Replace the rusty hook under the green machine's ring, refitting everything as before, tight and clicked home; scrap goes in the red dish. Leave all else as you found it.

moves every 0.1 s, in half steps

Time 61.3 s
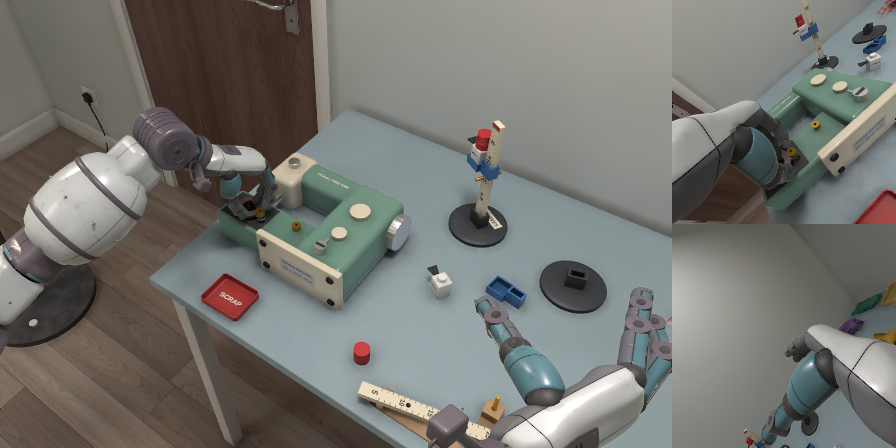C546 R550621333511515598599486491119t521486652i530630654m506630655e583698235 L452704458503600502424503435023t521463653i534419655m509421655e350690371

L548502497e534502511
L554500456m500499501
L521500443
L482496458
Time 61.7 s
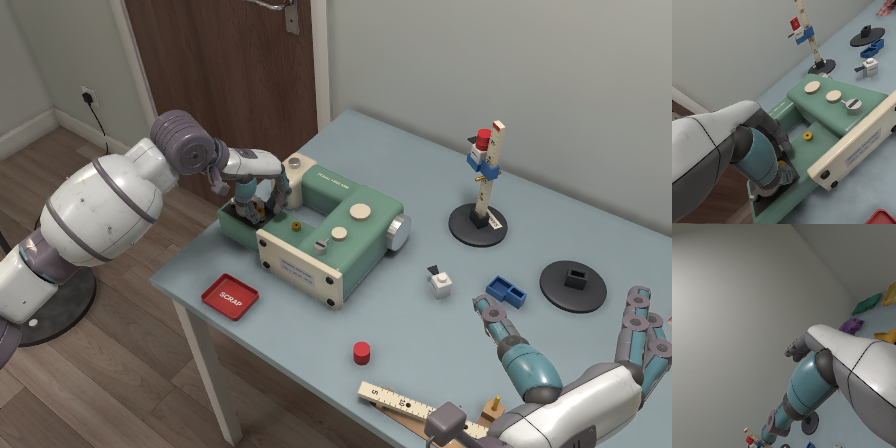C546 R550621333511515598599486491119t521486652i530630654m506630655e583698235 L460705453502600502424503435023t520464654i534421655m509421655e353691372

L449498506
L444500546
L474502556m499506498
L514504541
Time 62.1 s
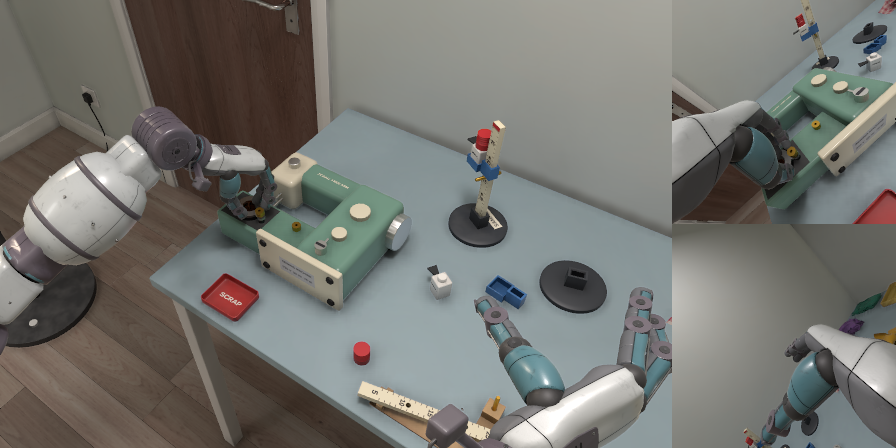C546 R550621333511515598599486491119t521486652i530630654m506630655e583698235 L452704458503600501424503435022t521463653i534419655m509421655e350690371

L548502497
L554500456m500499500
L521498443
L482500458e457496487
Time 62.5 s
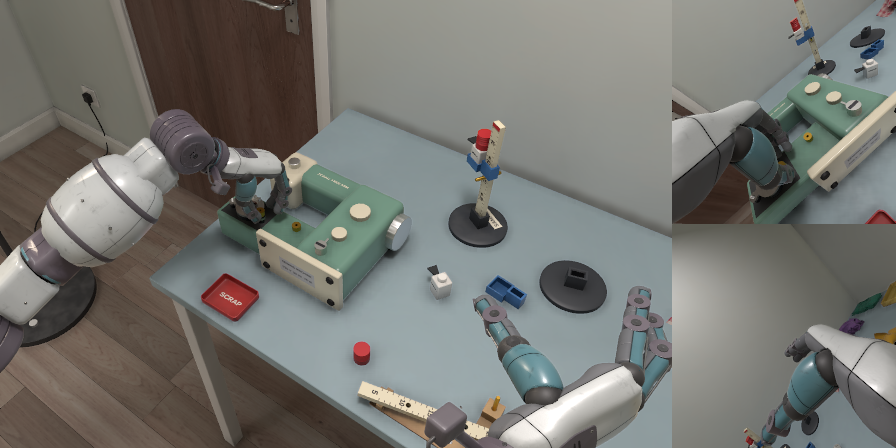C546 R550621333511515598599486491119t521486652i530630654m506630655e583698235 L460704455502600501424503435024t520466654i534421655m509422654e354692372

L449500506
L444500546
L474504556
L515504542
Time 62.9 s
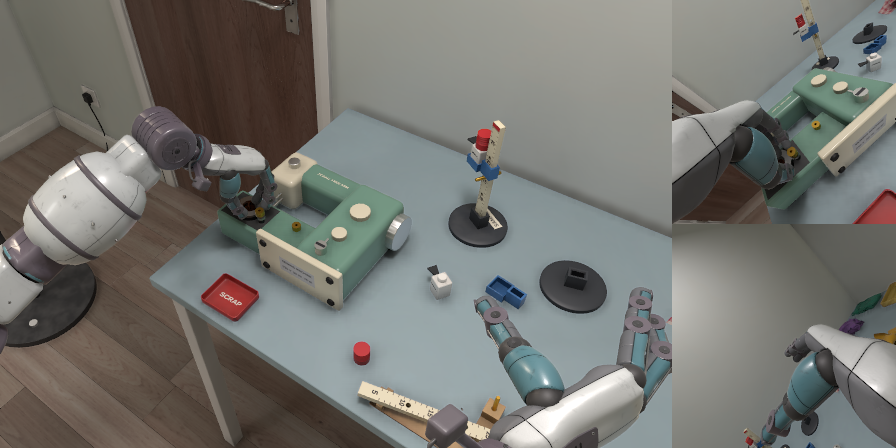C546 R551621333511515598599486491119t521486652i530630654m506630655e583698235 L452704457503600502424503435024t521463653i534417655m509421654e350690372

L548502497
L556498457
L537498458m500499501
L518500481
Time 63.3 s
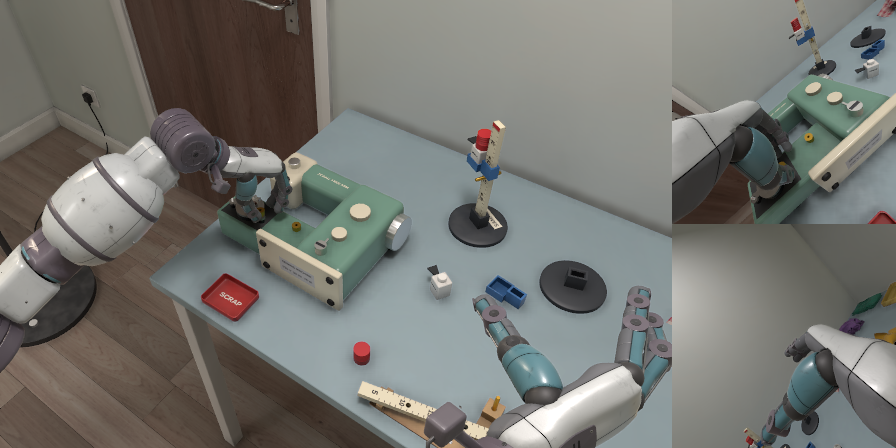C546 R550621333511515598599486491119t521486652i530630654m506630655e583698235 L461704454502600502424503435023t521465654i534421655m509421654e355691373

hold
hold
L500500500
hold
